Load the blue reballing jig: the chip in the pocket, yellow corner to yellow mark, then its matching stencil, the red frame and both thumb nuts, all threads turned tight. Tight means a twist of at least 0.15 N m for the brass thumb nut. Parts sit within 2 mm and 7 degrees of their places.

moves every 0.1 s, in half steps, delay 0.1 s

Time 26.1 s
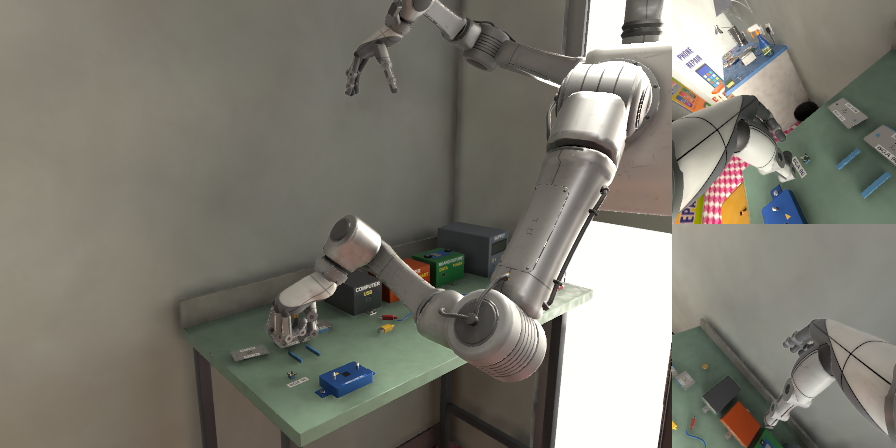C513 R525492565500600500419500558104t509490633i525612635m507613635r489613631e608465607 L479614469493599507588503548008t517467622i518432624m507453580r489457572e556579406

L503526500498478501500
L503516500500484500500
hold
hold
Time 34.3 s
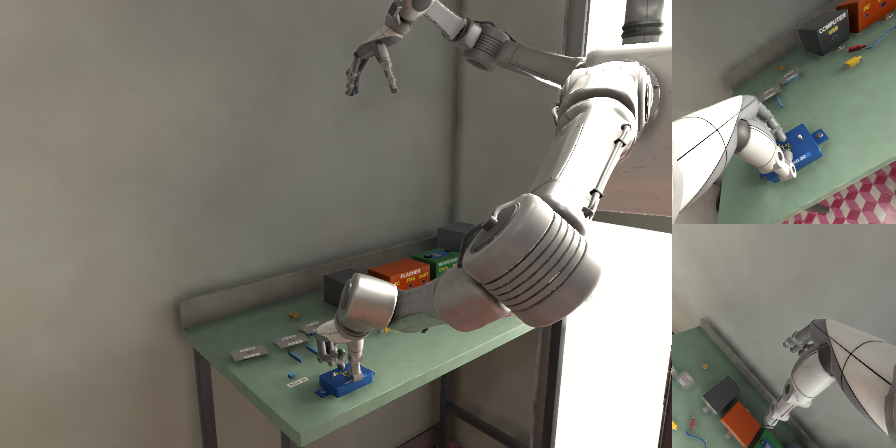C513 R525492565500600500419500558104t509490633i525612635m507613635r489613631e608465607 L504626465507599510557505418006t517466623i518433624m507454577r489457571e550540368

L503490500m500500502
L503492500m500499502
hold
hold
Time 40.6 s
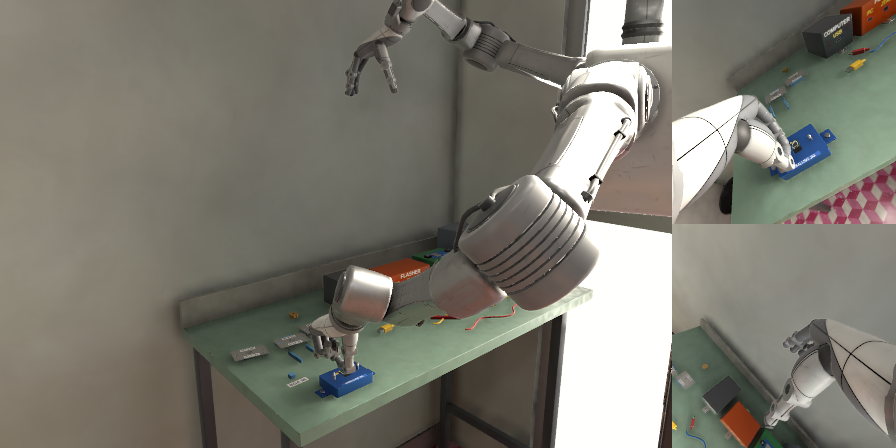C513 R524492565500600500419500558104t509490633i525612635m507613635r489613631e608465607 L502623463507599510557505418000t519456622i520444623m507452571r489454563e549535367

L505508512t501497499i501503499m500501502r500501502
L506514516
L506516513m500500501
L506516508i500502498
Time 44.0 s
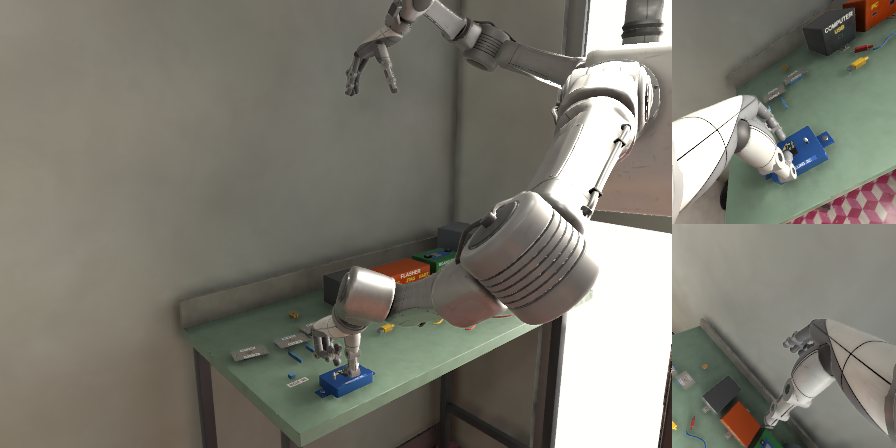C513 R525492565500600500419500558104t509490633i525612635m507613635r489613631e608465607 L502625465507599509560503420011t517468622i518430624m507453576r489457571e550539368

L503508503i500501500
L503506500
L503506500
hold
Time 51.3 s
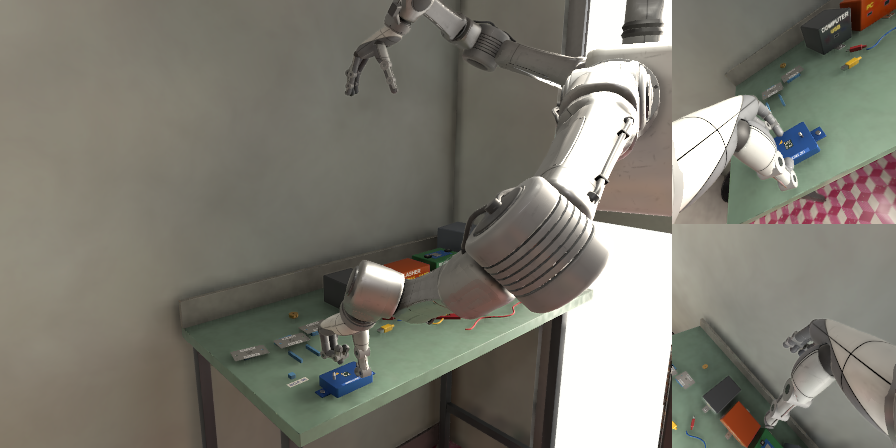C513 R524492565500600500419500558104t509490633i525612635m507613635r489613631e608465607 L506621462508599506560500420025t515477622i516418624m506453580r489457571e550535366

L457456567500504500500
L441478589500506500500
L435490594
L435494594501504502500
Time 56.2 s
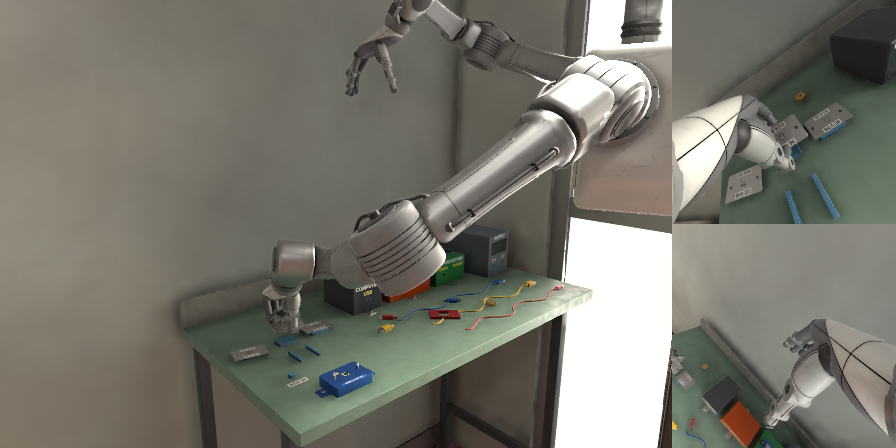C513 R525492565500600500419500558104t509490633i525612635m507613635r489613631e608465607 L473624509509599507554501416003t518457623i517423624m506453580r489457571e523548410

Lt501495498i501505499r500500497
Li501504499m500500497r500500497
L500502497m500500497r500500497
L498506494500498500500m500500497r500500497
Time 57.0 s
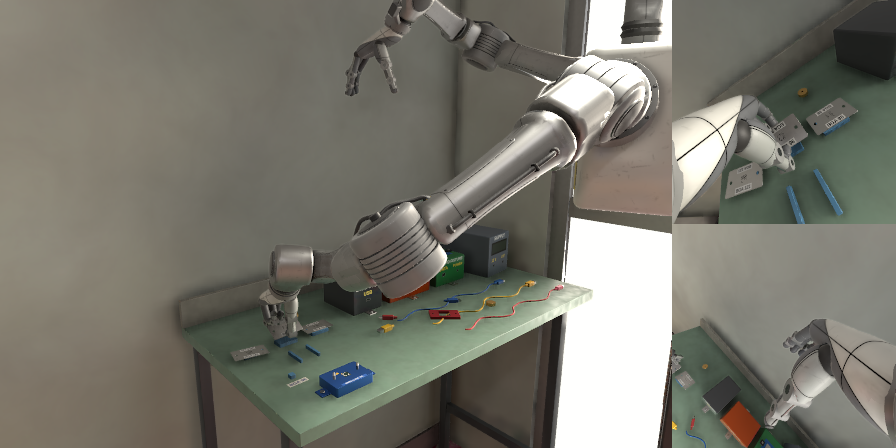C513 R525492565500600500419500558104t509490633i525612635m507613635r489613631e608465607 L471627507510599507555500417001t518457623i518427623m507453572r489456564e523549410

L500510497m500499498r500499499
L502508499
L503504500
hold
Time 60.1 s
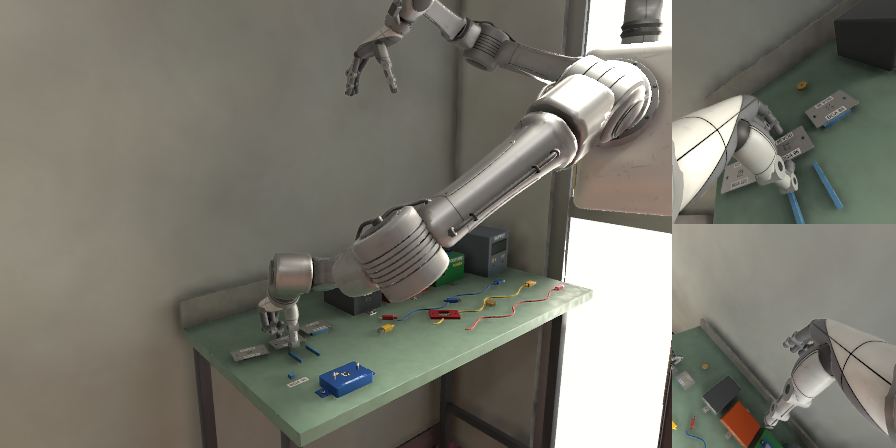C513 R524492565500600500419500558104t509490633i525612635m507613635r489613631e608465607 L471630506510599507555501417030t515480622i516415626m507453580r489457571e524550410

L500498503i500503497
L500498503i500503498
L500498503
Li500501500
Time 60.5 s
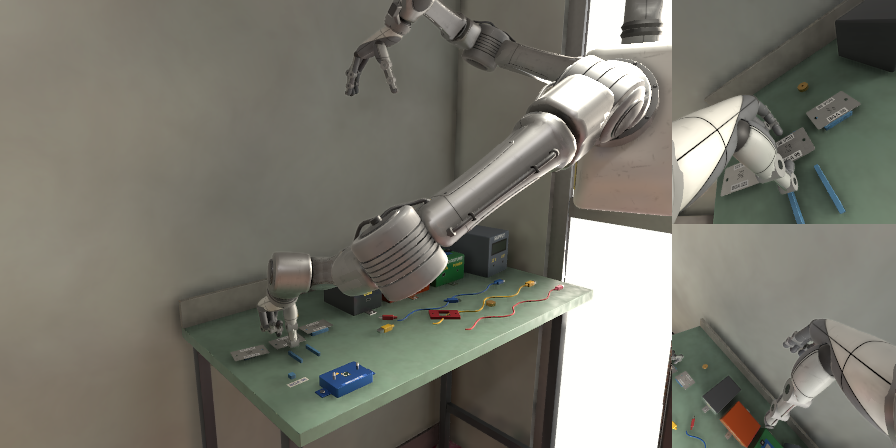C513 R525492565500600500419500558104t509490633i525612635m507613635r489613631e608465607 L471630507510599507555501417028t515480622i516418623m507453580r489457571e523550411

L500498503
L501498504
L501498504
hold
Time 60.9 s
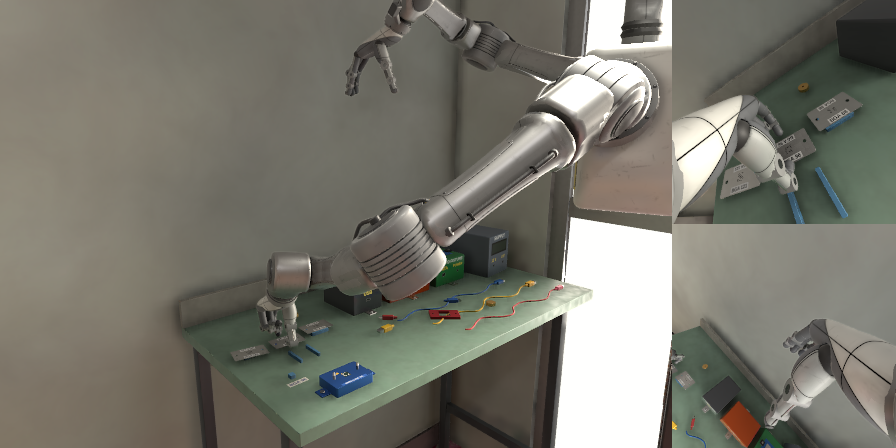C513 R525492565500600500419500558104t509490633i525612635m507613635r489613631e608465607 L470630508510599507555501417027t515480622i517419623m507453580r489457571e523550412

L501496502
L501496502
hold
L501498502
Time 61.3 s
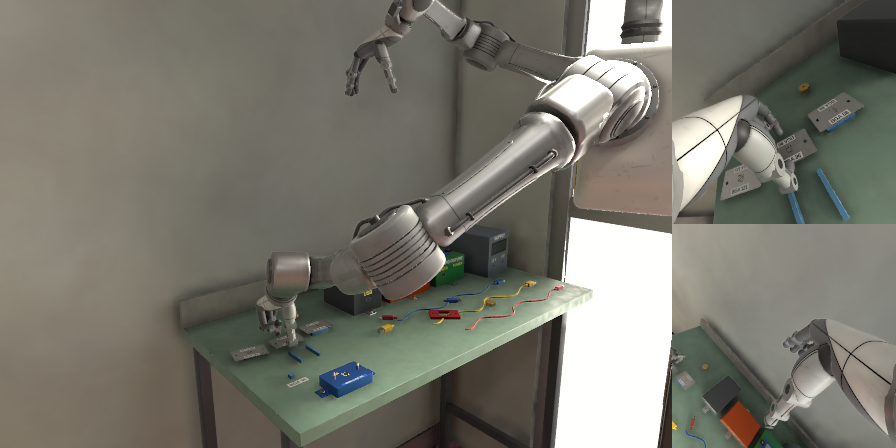C513 R525492565500600500419500558104t509490633i525612635m507613635r489613631e608465607 L470630508510599507555501417027t515480622i517419623m507453580r489457571e523550412

hold
hold
hold
L506496500
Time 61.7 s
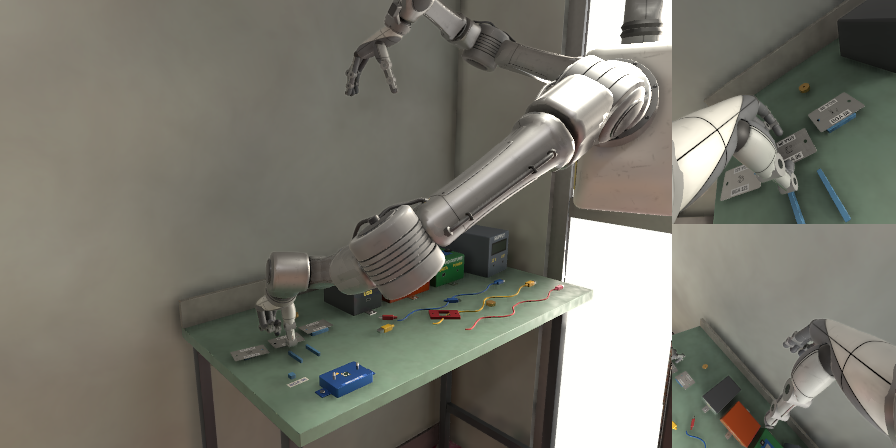C513 R524492565500600500419500558104t509490633i525612635m507613635r489613631e608465607 L470630508510599507555501417027t515480622i517419623m507453580r489457571e523550413

L507498499500502500500
L509498498500504500500
L509498498500506500500
L507500499
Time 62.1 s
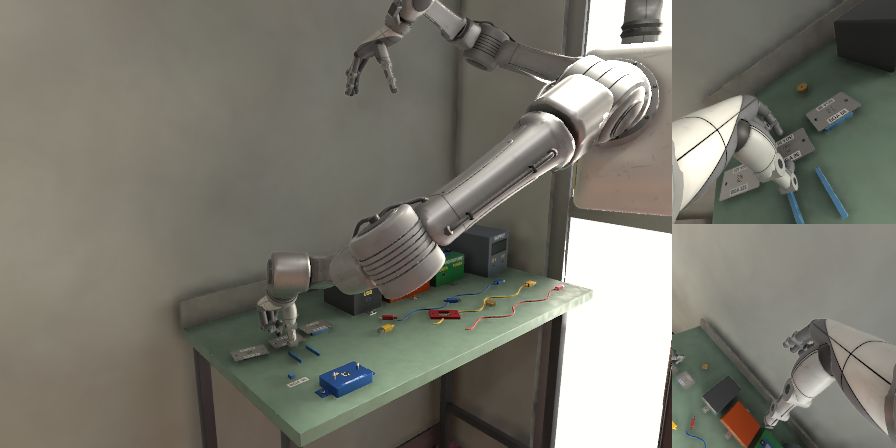C513 R525492565500600500419500558104t509490633i525612635m507613635r489613631e608465607 L471630508510599507554500416027t515480622i517419623m507453580r489457571e523550412

L504502499
hold
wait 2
Lt500498500i500503500
Lt501497500i501505500
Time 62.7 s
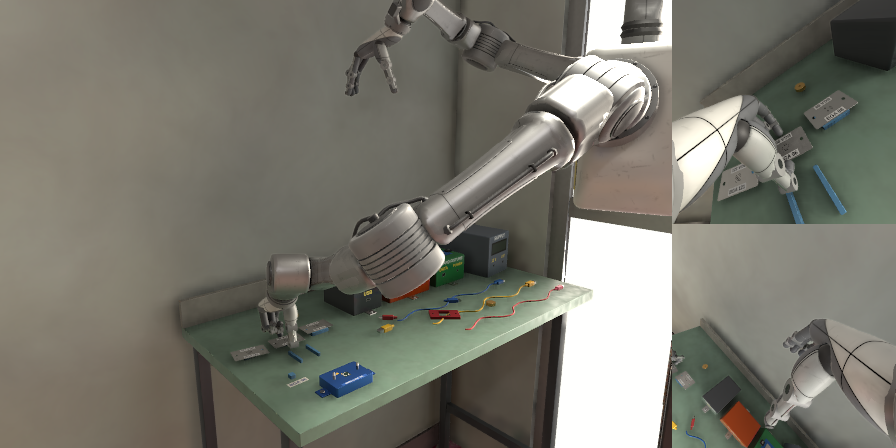C513 R525492565500600500419500558104t509490633i525612635m507613635r489613631e608465607 L471631508510599507553500415027t515480622i517419623m507453580r489457571e523550412

Lt501496500
Lt501496500i501505500
Lt500499500i500502500
Lt500496499i500504499m500500497r500500498
L503498500t500496499r500500497
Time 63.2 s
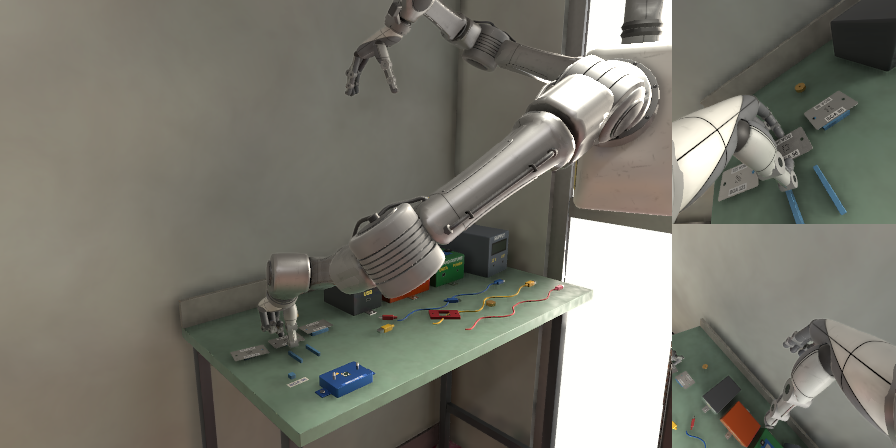C513 R525492565500600500419500558104t509490633i525612635m507613635r489613631e608465607 L471630508510599507553501415022t515477622i517424624m507453580r489457571e523550412

L503494500t501494499i501505498m500500496r500500497
L503490500t500495499m500500497r500500497
L503484500t500496499i500504499m500500497r500500497e493488501
L503478500t500496499m500500497r500500497
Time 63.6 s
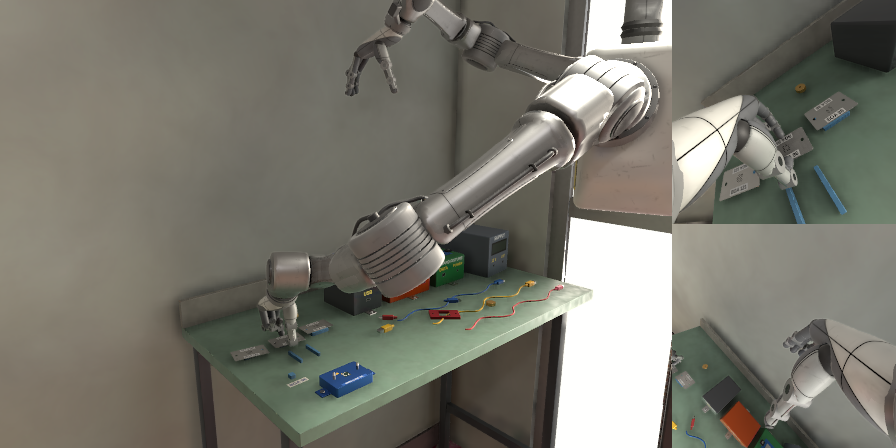C513 R524492565500600500419500558104t509490633i525612635m507613635r489613631e608465607 L471629507510599507553500415019t516475622i518426623m507453576r489457567e523549412

L504474502m500500497r500500497
L506478500m500500497r500499497
L503482500
L503488500i501505499m500499498r500499499
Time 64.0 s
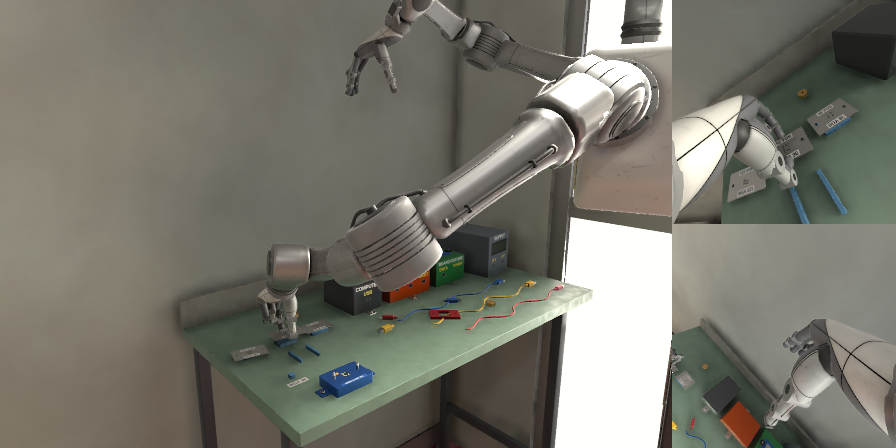C513 R525492565500600500419500558104t509490633i525612635m507613635r489613631e608465607 L471625508510599507553501415019t516474622i517426623m507453572r489456563e522547410

L503492500m500499498r500498499
hold
hold
hold
L507490496
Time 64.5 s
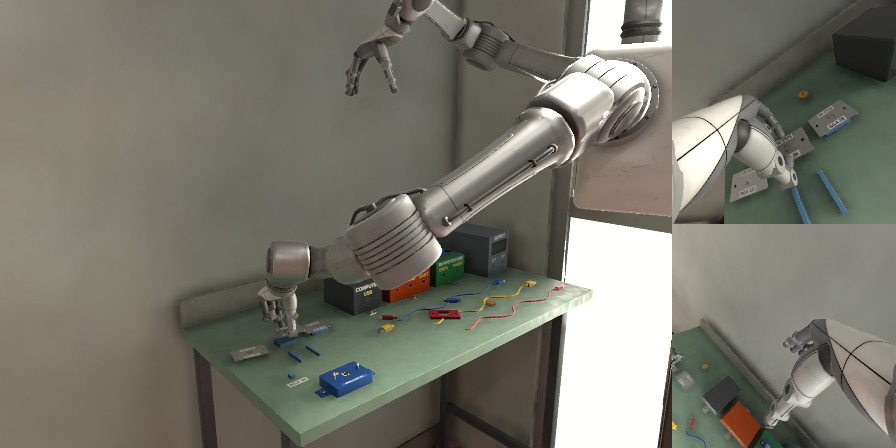C513 R524492565500600500419500558104t509490633i525612635m507613635r489613631e608465607 L471624508510599507553500415019t516475622i518426623m507452570r489454562e521546410

L511480491
L517470480500498500500
L525462468
L539458454500498500500
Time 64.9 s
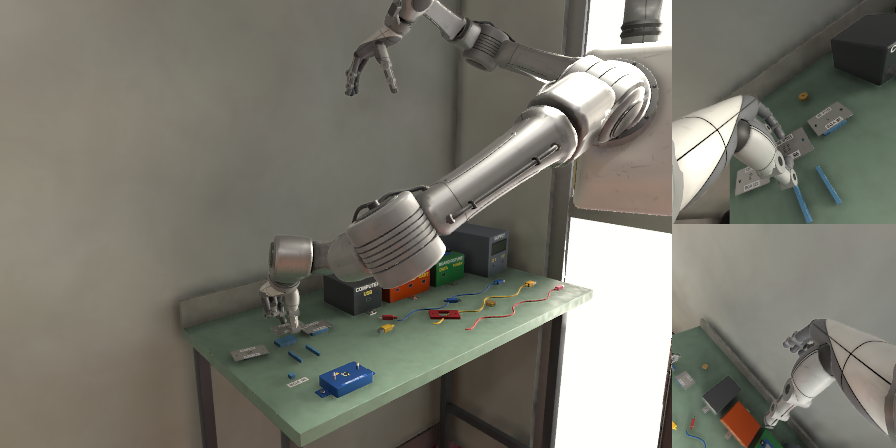C513 R524492565500600500419500558104t509490633i525612635m507613635r489613631e608465607 L473620505510599507554501416019t516475622i518427623m507452570r489454562e522544407

L552458438500496500500
L563470423
L568484413502496499500
L571494411500496497500
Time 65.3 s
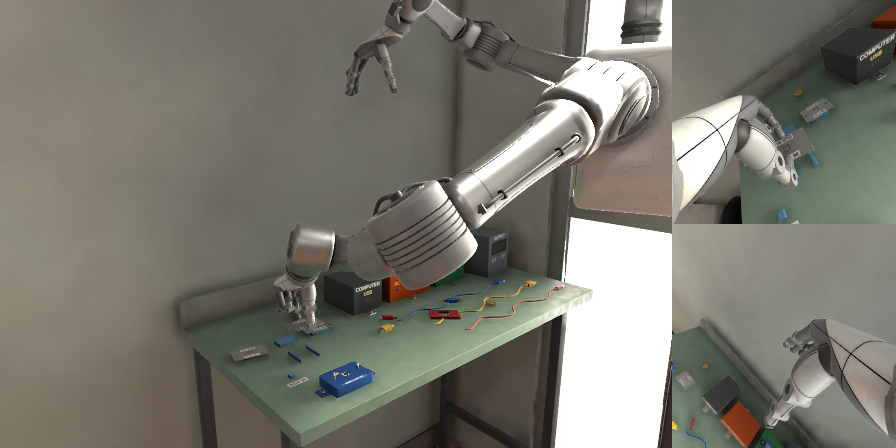C513 R525492565500600500419500558104t509490633i525612635m507613635r489613631e608465607 L483613491509599507555501417019t516475622i518427623m507452570r489454562e527539391

L573500410500496497500
L568510416499496498500
L562520424500496500500
L547528442500496500500
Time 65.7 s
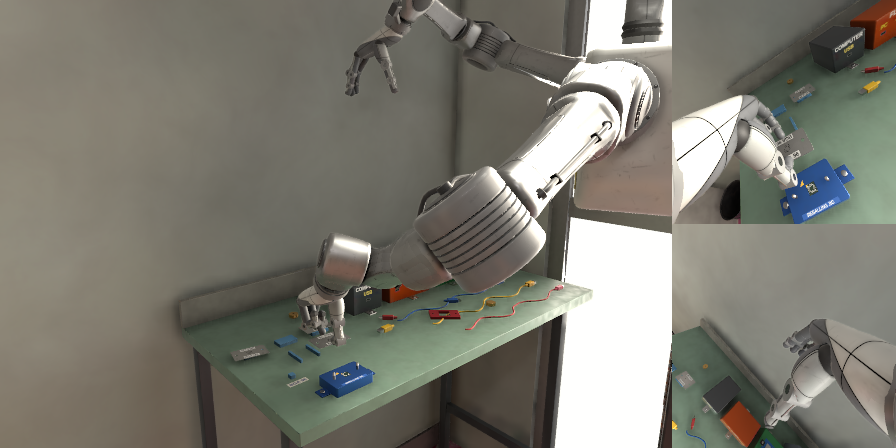C513 R525492565500600500419500558104t509490633i525612635m507613635r489613631e608465607 L497614473509599508558501419019t516475622i518427623m507452570r489454562e539533374

L536534459
L522530476499498498500
L514524488
hold
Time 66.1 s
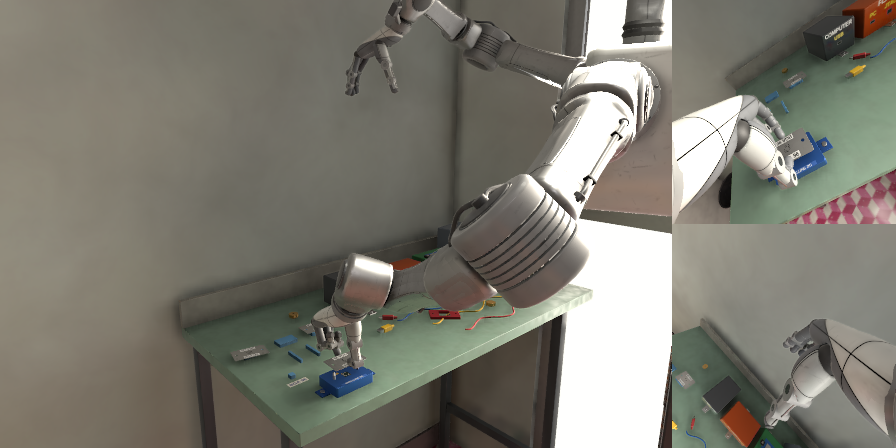C513 R525492565500600500419500558104t509490633i525612635m507613635r489613631e608465607 L503620465510599508560501420019t516475622i518427623m507452570r489454562e547535368

L504502499
hold
hold
hold
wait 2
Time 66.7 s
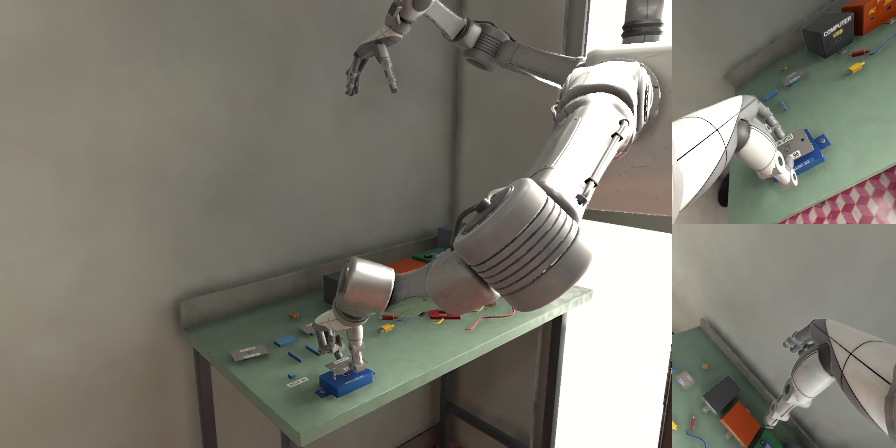C513 R525492565500600500419500558104t509490633i525612635m507613635r489613631e608465607 L504622465510599508560500420019t516475622i518427623m507452570r489454562e548536368

L502500499
L502504499503498500500
L503508500
L503510500
L503510500
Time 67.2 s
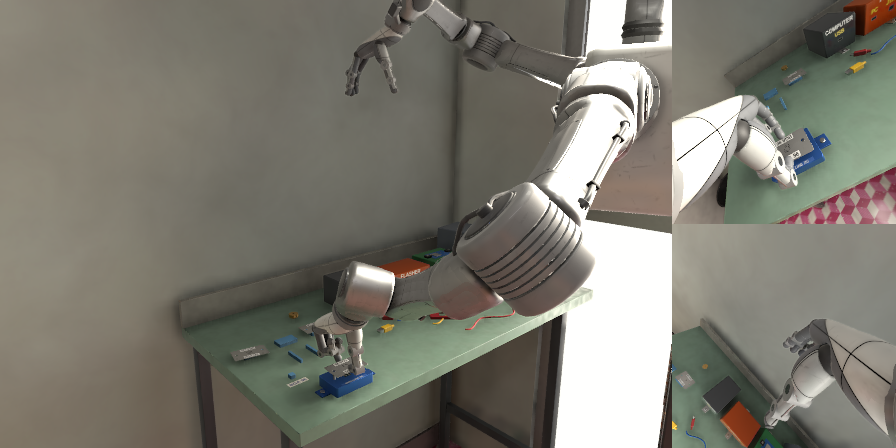C513 R525492565500600500419500558104t509490633i525612635m507613635r489613631e608465607 L504623465510599509560501420019t516475622i518427623m507452570r489454562e549537368

L501510502
L503512500500498500500
L503510500
L503506500
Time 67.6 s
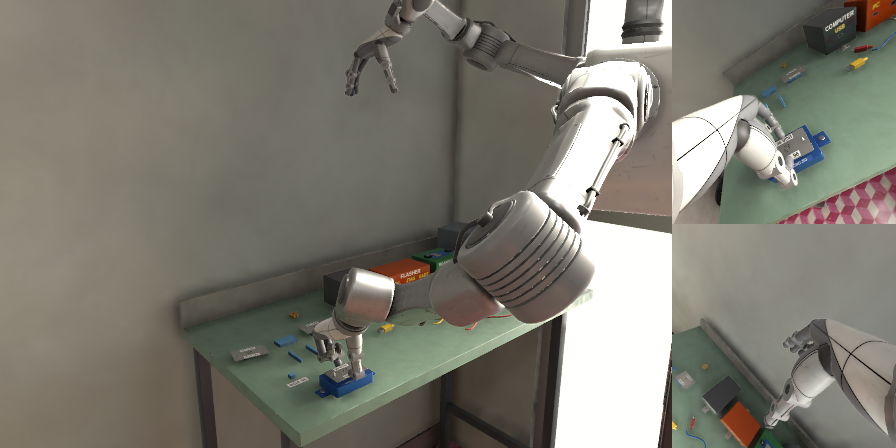C513 R524492565500600500419500558104t509490633i525612635m507613635r489613631e608465607 L503626465510599509561501421019t516474622i518427623m507452570r489454562e549539368

L503502500
hold
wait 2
Lt500496500i500503499m500500501r500501501
Lt499500500i500499500m500501504r500502504
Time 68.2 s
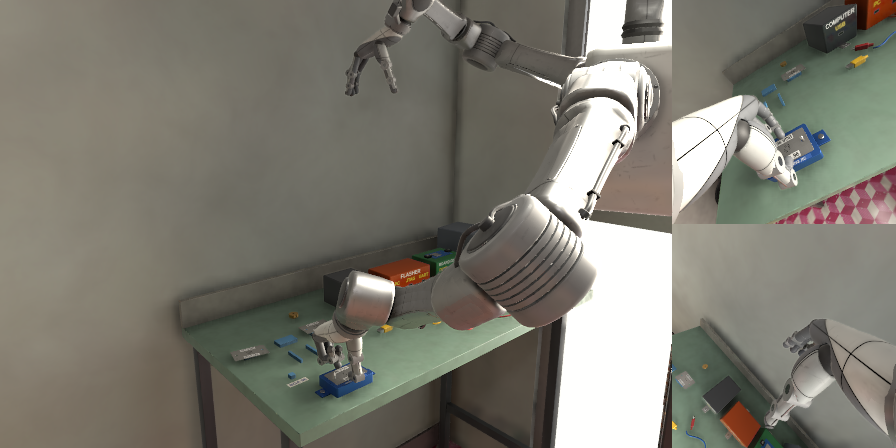C513 R525492565500600500419500558104t509490633i525612635m507613635r489613631e608465607 L503627465510599509561501421019t516474622i518427623m507452570r489454562e550540369

Lt499504500i499493500m500500507r500503507
Lt499506500i499492500m500500507r500502507
Lt499506500i499493500m499500506r500501506
Lr500500503
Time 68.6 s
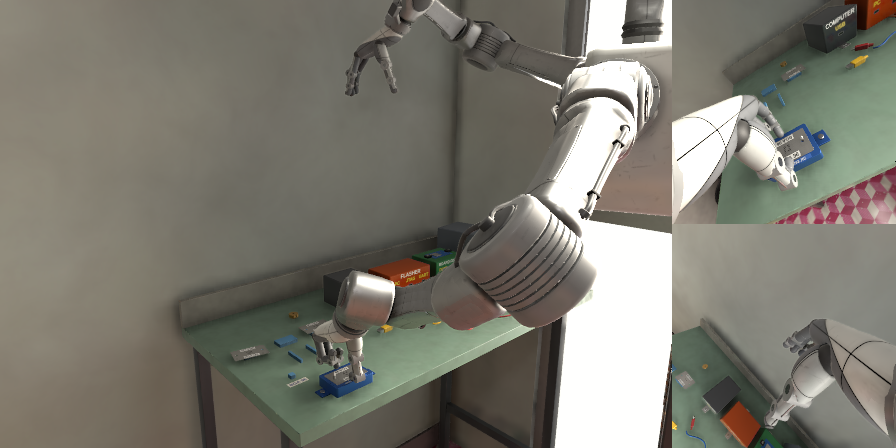C513 R525492565500600500419500558104t509490633i525612635m507613635r489613631e608465607 L503627465510599509561501421024t515477622i517421623m507453576r489457568e550540369

Lt500501500i500499500m500500502
hold
L503490500
L503480500
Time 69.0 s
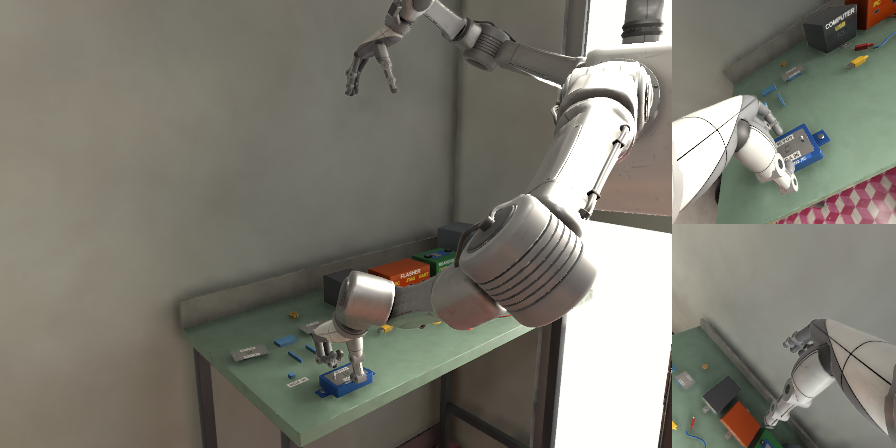C513 R525492565500600500419500558104t509490633i525612635m507613635r489613631e608465607 L503627465510599509561501421029t515480622i517418623m507453580r489457571e550540369

L505462503500504500500
L508442506502508499500
L522430523502514499500
L543434548503518497500
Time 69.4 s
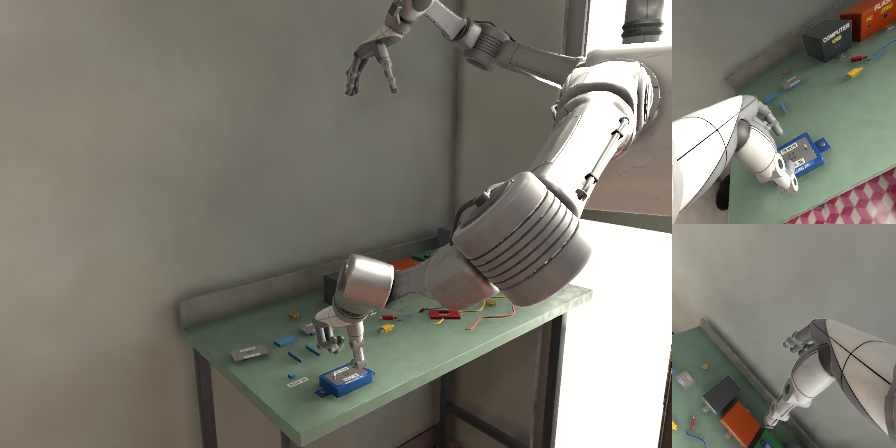C513 R525492565500600500419500558104t509490633i525612635m507613635r489613631e608465607 L504618466510599509558502419029t515480622i517418623m507453580r489457571e547534367

L561454569502520496500e465490524
L571476581502520496500e469524537
L576492587502520496500
L578498589503520495500
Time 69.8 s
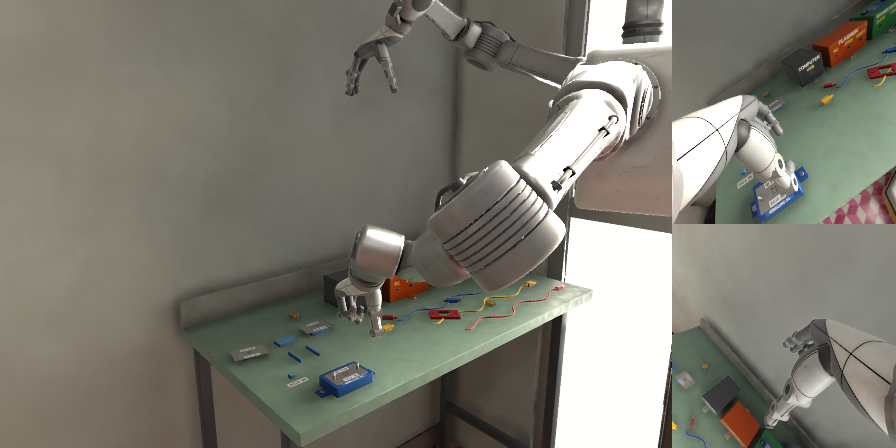C513 R525492565500600500419500558104t509490633i525612635m507613635r489613631e608465607 L517610480514599509546501411029t515480622i517418623m507453580r489457571e542531371

L578498589503522495500
L578498589502522496500
L576498587502520496500
L578496589502520496500
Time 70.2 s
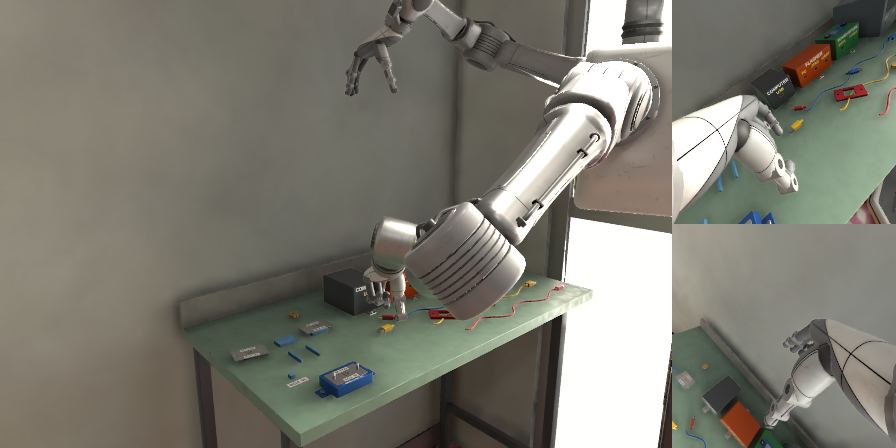C513 R524492565500600500419500558104t509490633i525612635m507613635r489613631e608465607 L532610499518598508532501405029t515480622i517418623m507453580r489457571e537544382

L578496586502520496500
L576498587502522496500
L576498587502520496500
L578498589502520496500
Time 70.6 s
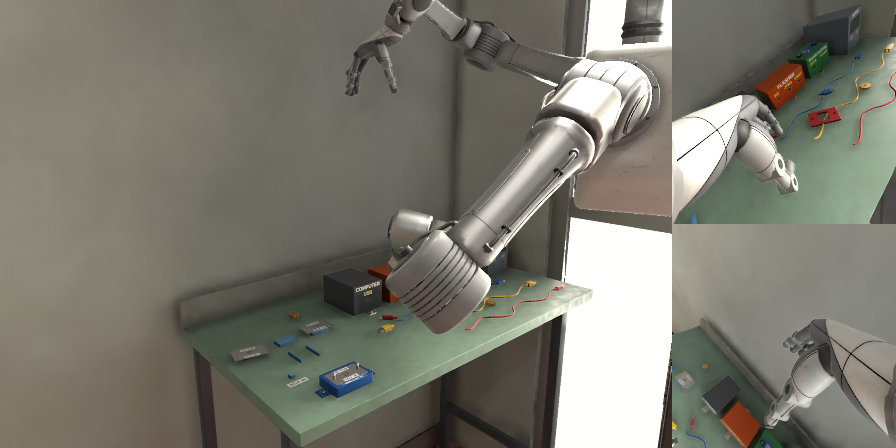C513 R525492565500600500419500558104t509490633i525612635m507613635r489613631e608465607 L548610517522597505518501402029t515480622i517418623m507453580r489457571e534556399

L576504587502520496500
L574516584502520496500
L565530574502520496500
L549544555500516497500
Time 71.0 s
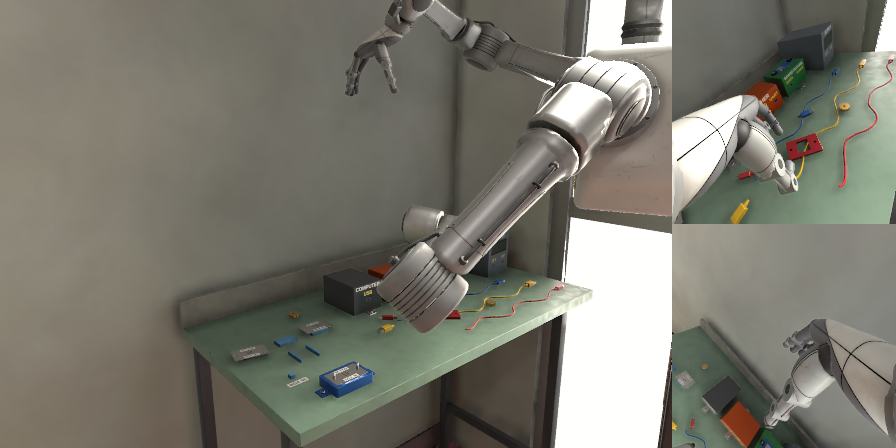C513 R525492565500600500419500558104t509490633i525612635m507613635r489613631e608465607 L563613535526597503504502400029t515480622i517418623m507453580r489457571e533566419

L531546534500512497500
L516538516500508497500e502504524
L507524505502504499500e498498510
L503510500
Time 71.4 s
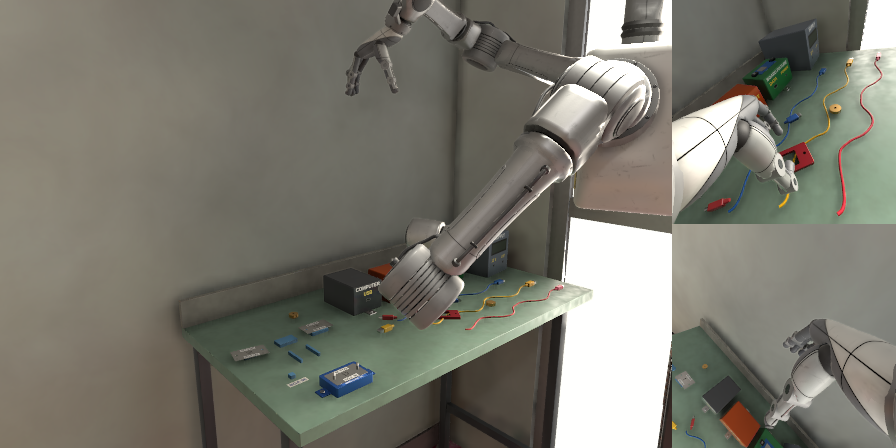C513 R525492566500600500419500558104t509490633i525612635m507613635r489613631e608465607 L569621541528596500495501400029t515480622i517418623m507453580r489457571e534570430

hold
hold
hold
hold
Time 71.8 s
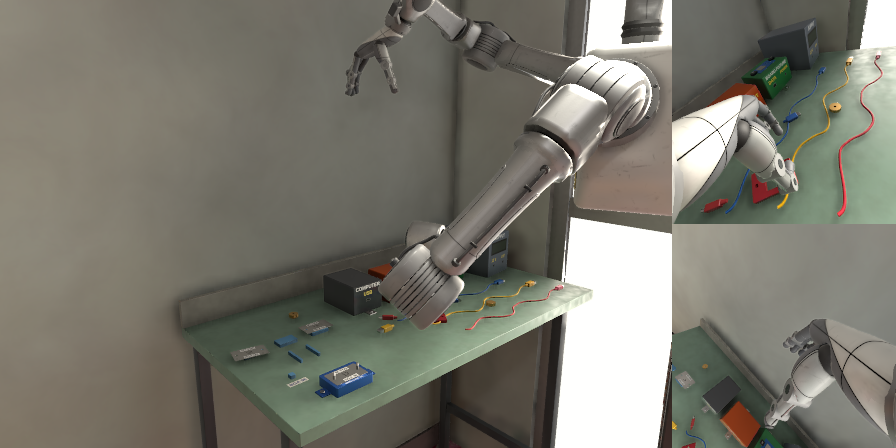C513 R525492566500600500419500558104t509490633i525612635m507613635r489613631e608465607 L569622541528596500495502400029t515480622i517418623m507453580r489457571e534570430

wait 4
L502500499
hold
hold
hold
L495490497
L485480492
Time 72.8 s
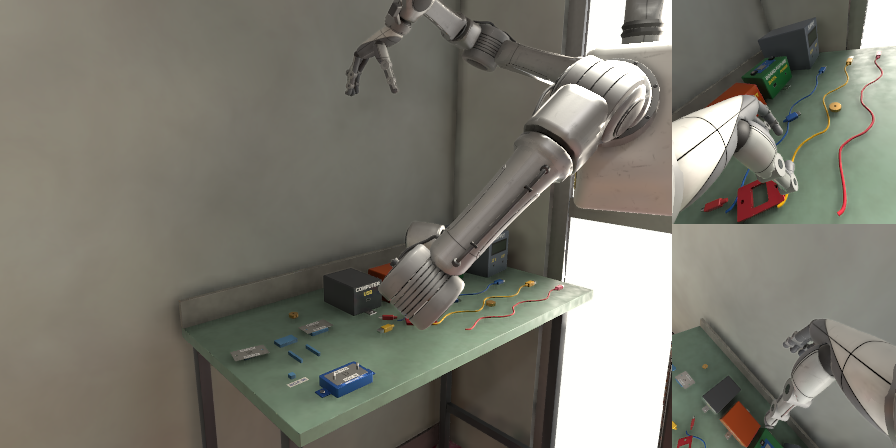C513 R525492566500600500419500558104t509490633i525612635m507613635r489613631e608465607 L569622541528596500495502400029t515480622i517418623m507453580r489457571e534570430

L466470482500498500500
L450470474
L440490469500496500500
L444514471
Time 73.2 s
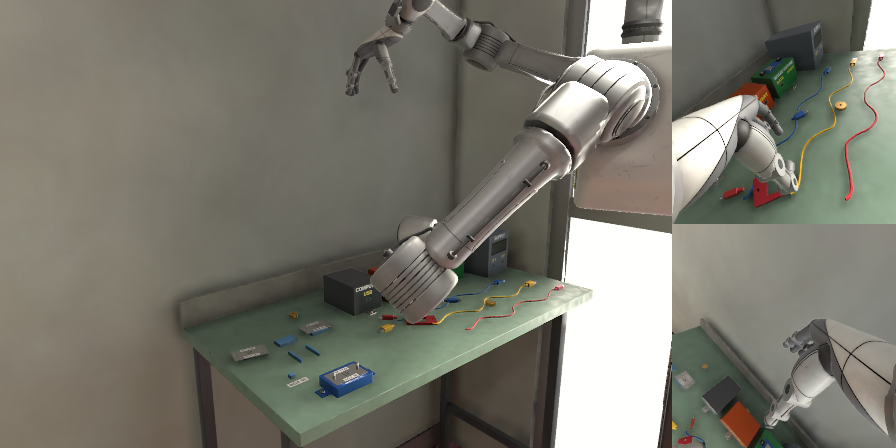C513 R525492566500600500419500558104t509490633i525612635m507613635r489613631e608465607 L562617538527596501496502400029t515480622i517418623m507453580r489457571e530565426

L459526480
L478524490500498500500
L493514495
hold
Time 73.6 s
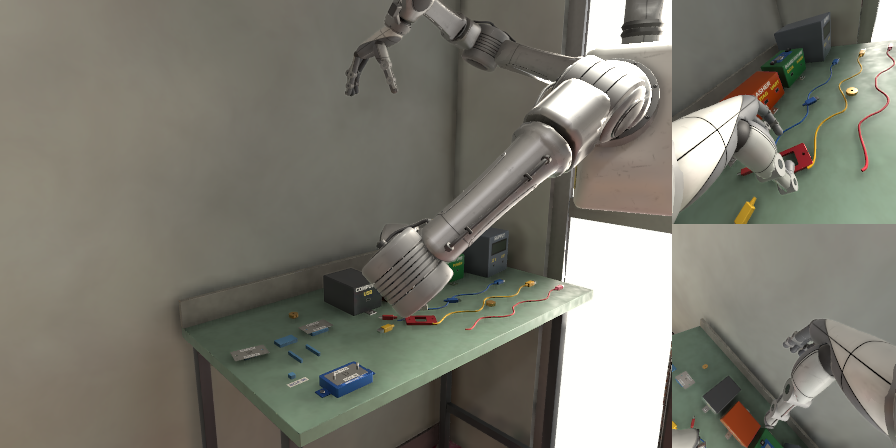C513 R524492565500600500419500558104t509490633i525612635m507613635r489613631e608465607 L553621533528596501498502400029t515480622i517418623m507453580r489457571e528561421

hold
hold
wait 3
L503508500
L501520502
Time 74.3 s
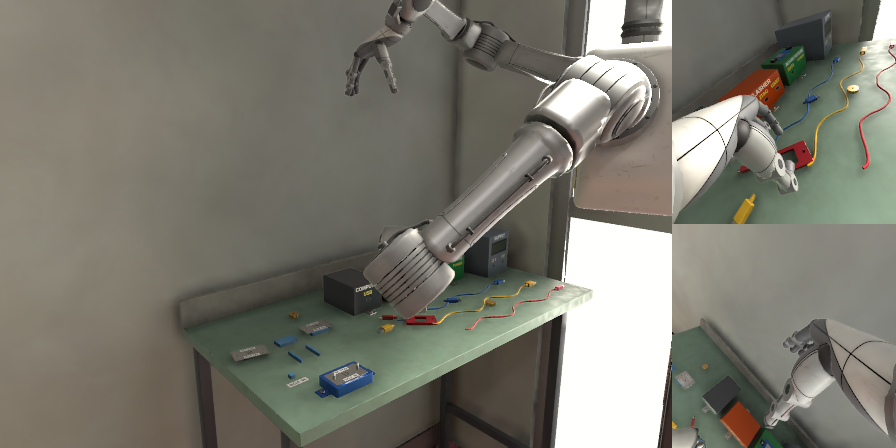C513 R525492565500600500419500558104t509490633i525612635m507613635r489613631e608465607 L553622533528596501499502400029t515480622i517418623m507453580r489457571e528561421

L500530500500502500500
L502532499
L502528499
L503522500
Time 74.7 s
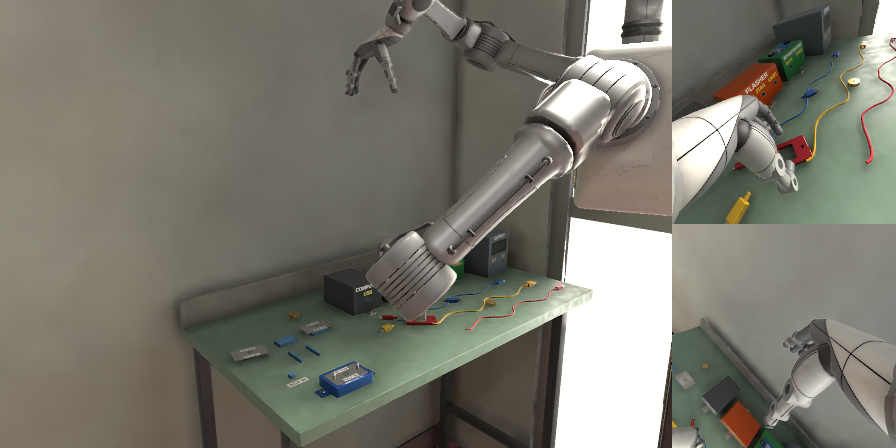C513 R525492565500600500419500558104t509490633i525612635m507613635r489613631e608465607 L553628533528596501497502400029t515480622i517418623m507453580r489457571e529563422

L503510500
hold
hold
Lt500497500i500503500
Lt501495500i500505500
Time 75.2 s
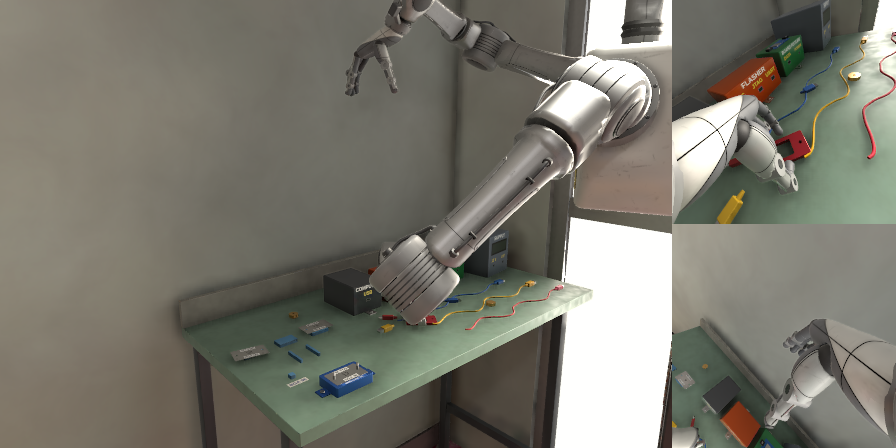C513 R525492565500600500419500558104t509490633i525612635m507613635r489613631e608465607 L553631533528596501498502400029t515480622i517418623m507453580r489457571e530564422

hold
Lt501496500i501505500
Lt501496500i501505500
Lt500501500i500501500
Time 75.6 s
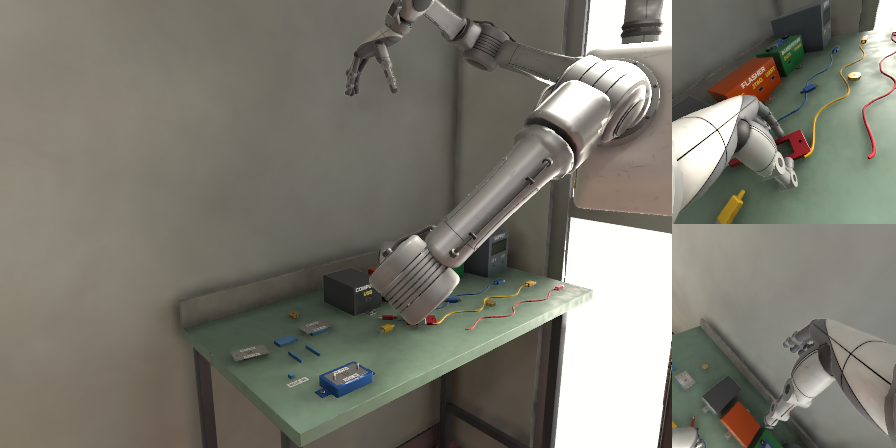C513 R525492565500600500419500558104t509490633i525612635m507613635r489613631e608465607 L553631533528596501498502400022t515476622i517423623m507453580r489457571e530564422

Lt500497499i500503499m500500499r500500499
Lt500494499i500505498m500500496r500500497
hold
Lt500492499i501507498m500500497r500500497
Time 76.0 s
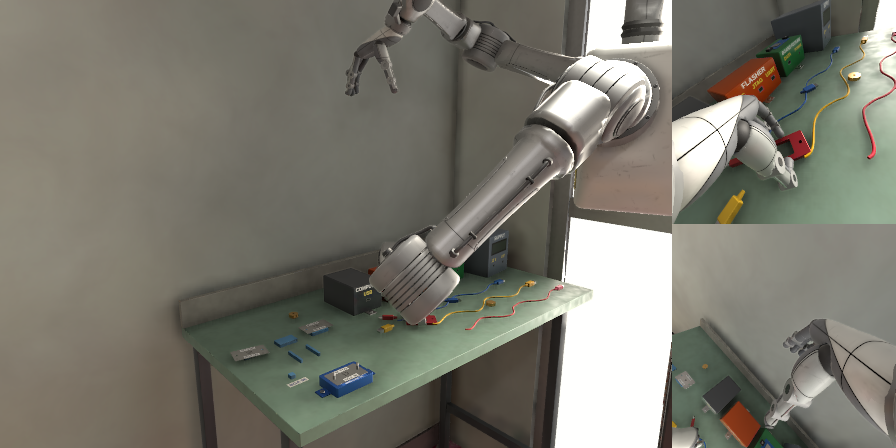C513 R525492565500600500419500558104t509490633i525612635m507613635r489613631e608465607 L553631533528596501498502400022t515476622i517424623m507453578r489457570e530564422

Lt500492498i501508497m500500497r500500497
L503498500t500494499i501506498m500500497r500500497
L503496500t500496499i500504499m500500497r500500497
L503492500m500500497r500499498
